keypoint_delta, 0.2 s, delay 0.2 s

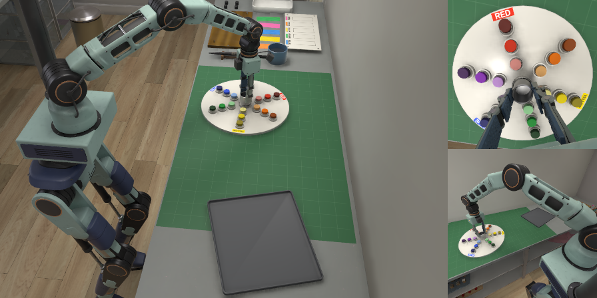R 93 983 1339, -1 100 0, 34 1 -94, 42. Base. Camera 1867, 0 69 72, 100 0 0

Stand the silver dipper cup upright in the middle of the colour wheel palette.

R500512499503500492497500510 B500500500
